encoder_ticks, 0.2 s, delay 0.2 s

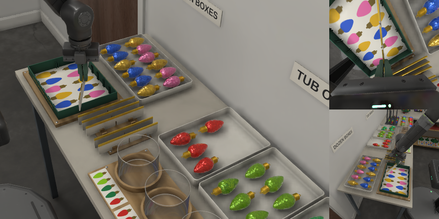R joints -9 42 107 -4 33 -48, 456 -9 870, -2 -4 -100, 87 -49 0, 2. Torso joints 490. Base. Camera 54 -1092 1722, 42 63 -66, 85 -53 4
1943,2520,3271,2008,2418,1500,2,490,0,0,2048

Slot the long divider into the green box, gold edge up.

1796,2530,3290,1984,2387,1364,0,490,0,0,2048
